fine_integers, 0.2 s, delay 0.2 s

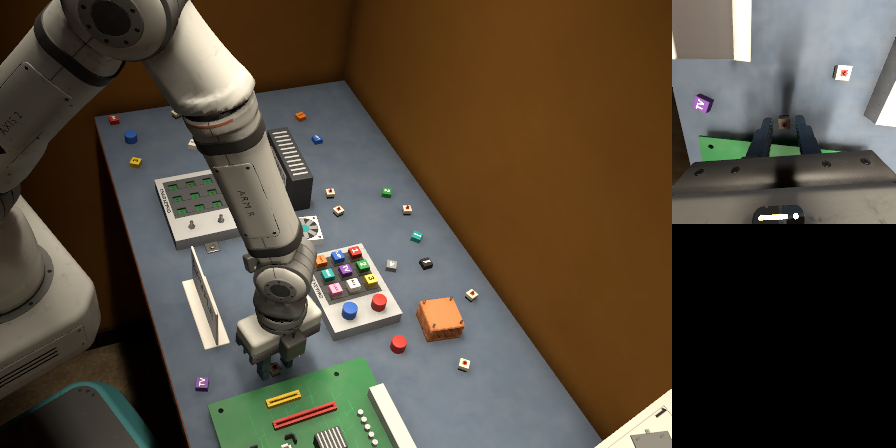R 319 -319 21, -1 0 -100, 99 -13 -1, 30. Camera -57 -707 880, 54 45 -71, 73 -68 12
31853,-31884,2091,-23587,-20621,39,3000

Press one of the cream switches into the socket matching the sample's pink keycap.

31861,-31890,2068,-23598,-20631,44,0
